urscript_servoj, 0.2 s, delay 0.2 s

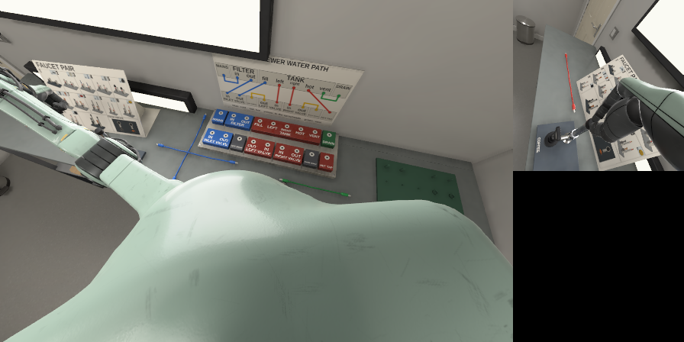R joints -40 66 46 -13 -77 20, 741 517 1129, 0 0 -100, 95 32 0, 0, tips 20 43 148, 23 63 151, 8 52 90, -13 48 80. Torso joints 682. Base. Camera 86 -20 1639, 38 -14 -91, -34 -94 0
servoj([-0.6949, 1.1511, 0.8015, -0.2234, -1.3476, 0.3502])
rq_move(255)
set_thumb([0.020, 0.043, 0.148])
set_index([0.023, 0.063, 0.151])
set_middle([0.008, 0.052, 0.090])
set_ring([-0.013, 0.048, 0.080])
set_torso([0.682])
set_base([0.000, 0.000, 0.0000])

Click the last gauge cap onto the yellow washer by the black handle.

servoj([-0.6909, 1.1648, 0.7388, -0.2238, -1.2993, 0.3575])
set_thumb([0.020, 0.049, 0.149])
set_index([0.023, 0.063, 0.150])
set_base([0.000, 0.000, 0.0002])
